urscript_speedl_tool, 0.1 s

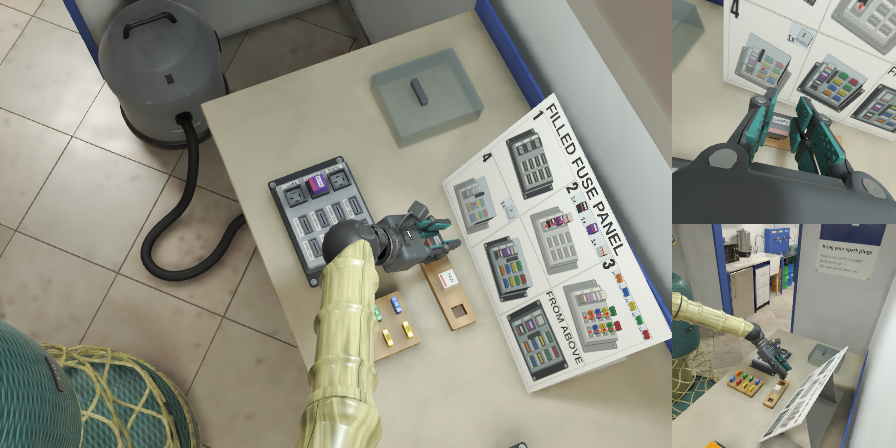R 208 1193 411, 70 65 29, 39 0 -92, 27. Camera 1297, 2 94 34, 100 -2 0

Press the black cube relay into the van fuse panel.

speedl(in_tool([-0.019, -0.138, -0.156, 0.00, 0.00, 0.00]), a=5)
rq_move(253)
